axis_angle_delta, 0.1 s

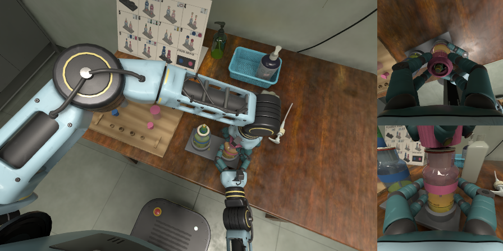R 448 -115 74, 94 33 -10, 33 -94 -1, 51, tips 18 -32 130, 19 35 131, -19 35 131, -19 -33 131. L 451 -115 167, 13 1 -99, -42 -90 -7, 27, tips 19 21 129, 19 -22 130, -19 -22 130, -19 22 131. Base. Camera 211 -41 711, 39 14 -91, 36 -93 1

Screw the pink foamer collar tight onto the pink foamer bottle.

right position: 0.0 0.0 0.0; gripper: 3.7; thumb: 0.0 2.6 -0.8; index: 0.0 -4.1 -1.6; middle: 0.0 -4.2 -1.5; ring: 0.0 3.9 -1.5
left position: -0.2 0.1 0.0; rotation: -0.24 -0.96 -0.13 3.8; gripper: 1.2; thumb: -0.1 -2.1 -0.8; index: 0.0 3.5 -1.8; middle: 0.1 3.5 -1.8; ring: 0.1 -3.5 -1.9
base: 0.0 0.0 0.0
